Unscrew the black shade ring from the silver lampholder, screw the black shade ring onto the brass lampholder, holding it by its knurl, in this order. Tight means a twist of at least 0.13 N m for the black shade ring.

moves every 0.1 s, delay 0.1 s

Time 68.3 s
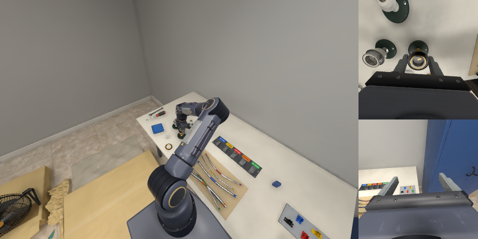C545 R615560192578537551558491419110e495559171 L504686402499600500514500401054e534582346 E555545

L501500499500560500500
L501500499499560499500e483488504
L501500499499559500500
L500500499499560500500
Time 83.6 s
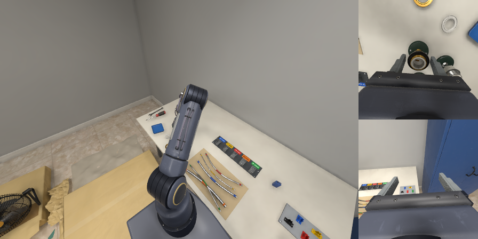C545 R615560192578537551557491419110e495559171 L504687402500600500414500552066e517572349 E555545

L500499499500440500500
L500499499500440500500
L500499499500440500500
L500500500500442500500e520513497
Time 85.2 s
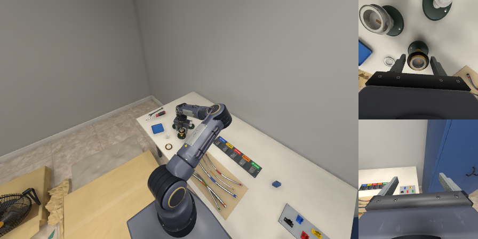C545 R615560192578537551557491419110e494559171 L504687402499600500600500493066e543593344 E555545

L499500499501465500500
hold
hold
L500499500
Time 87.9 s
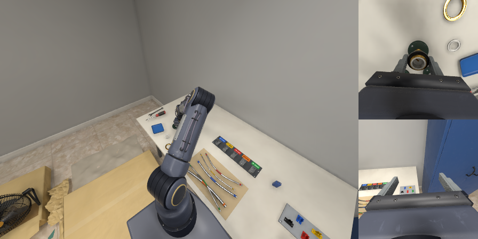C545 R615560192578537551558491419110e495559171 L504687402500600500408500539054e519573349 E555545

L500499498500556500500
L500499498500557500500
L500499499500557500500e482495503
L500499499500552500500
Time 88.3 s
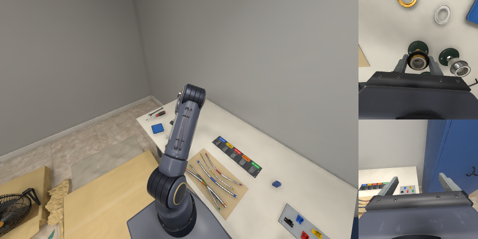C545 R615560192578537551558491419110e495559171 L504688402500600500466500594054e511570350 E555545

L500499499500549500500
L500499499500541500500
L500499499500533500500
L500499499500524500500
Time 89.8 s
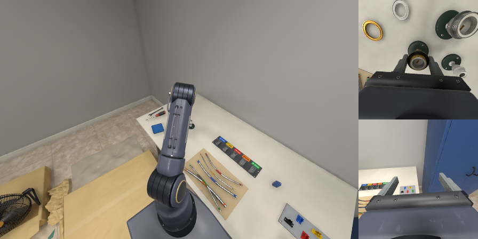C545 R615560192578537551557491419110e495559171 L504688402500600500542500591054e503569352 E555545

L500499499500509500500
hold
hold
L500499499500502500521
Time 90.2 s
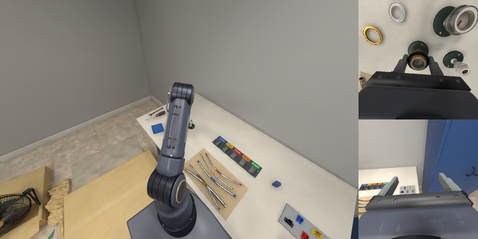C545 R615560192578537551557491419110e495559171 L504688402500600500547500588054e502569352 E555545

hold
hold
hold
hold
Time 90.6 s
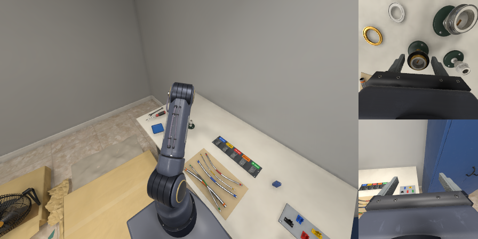C545 R615560192578537551557491419110e495559171 L504688402500600500549500587075e502569352 E555545

L500497500
L500494500
L500489499
L500485499501500500515
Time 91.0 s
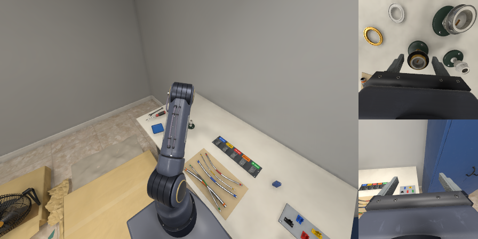C545 R615560192578537551557491419110e495559171 L504686402500600500549500587075e502567351 E555545

L500480500504500499500
L500478501507499499535
L500476502512498498500
L501474503517497498500
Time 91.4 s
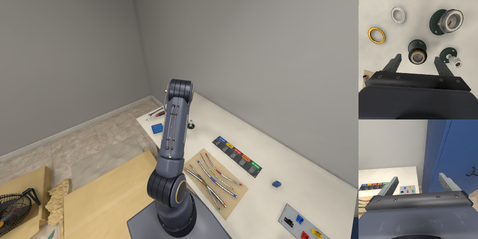C545 R615560192578537551557491419110e495559171 L504678402501600508548493587104e499560345 E555545

L501474503520497497500
L501473504522497496500
L500474503521497496500
L501475501518497496500
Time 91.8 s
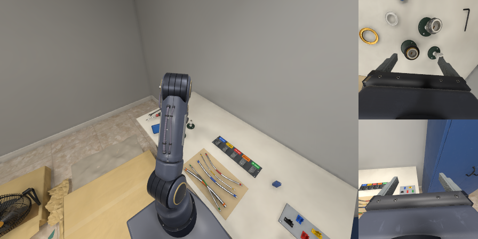C545 R615560192578537551557491419110e495559171 L505667404505593537543465583110e496550334 E555545

L501479499513498498500
L500482498508499499500
L500488497504499499500
L499494497
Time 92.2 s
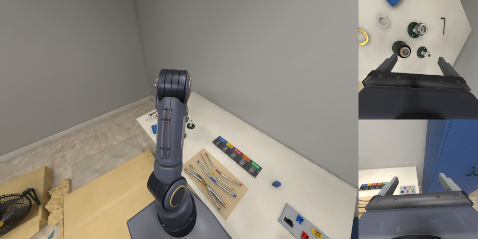C545 R615560192578537551557491419110e495559171 L505658404506585552540450577110e495545327 E555545

L499498498501500500500
hold
hold
hold
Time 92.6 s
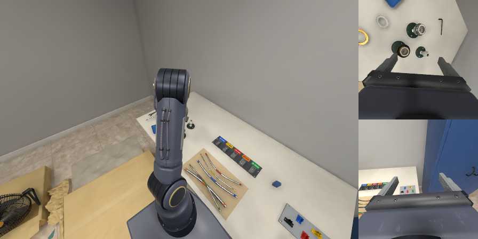C545 R615560192578537551557491419110e495559171 L505658403507584553539449576110e495545327 E555545

hold
hold
hold
hold
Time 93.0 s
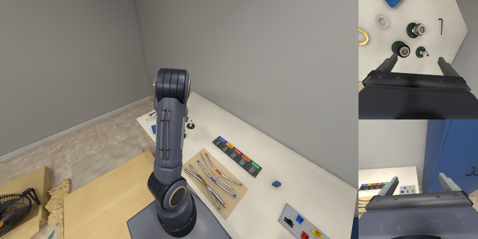C545 R615560192578537551557491419110e495559171 L505658403506585553539449576110e495545327 E555545

hold
hold
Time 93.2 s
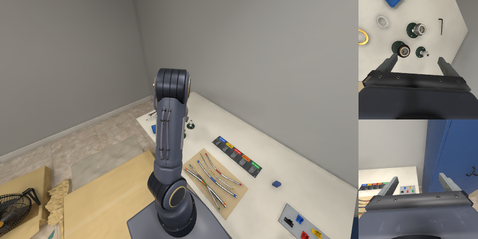C545 R615560192578537551557491419110e495559171 L505658403506585553539449576110e495545327 E555545

hold
L500499499
done
